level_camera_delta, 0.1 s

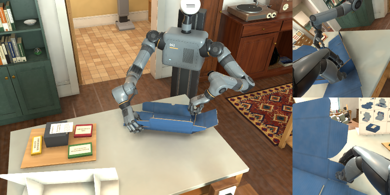R -19 983 1105, 64 77 -1, -14 10 -98, 19, tips 17 27 124, 25 61 125, 6 64 124, -14 64 121. L 293 964 1214, 0 100 -1, 100 0 -4, 10, tips 17 -33 124, 25 -61 124, 6 -58 125, -13 -40 67. Base. Camera 1829, 1 58 81, 100 -1 0

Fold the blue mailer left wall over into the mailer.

R500500500500500500491t500505500i499493500m500495500r501494500 L500500500500500500492t500496500i500504500m500506500r500500500
